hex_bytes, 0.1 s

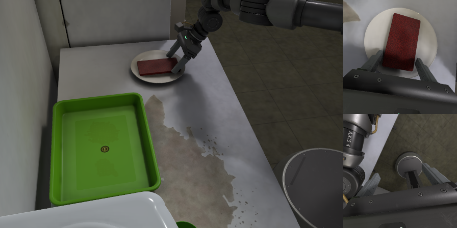R 350 392 994, 0 100 0, 56 0 83, 110. L 30 750 1017, -57 81 -12, -21 0 98, 85. Camera 1521, 2 71 71, 100 -3 0

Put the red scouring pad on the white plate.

80080080080080080000080080080080080080000D
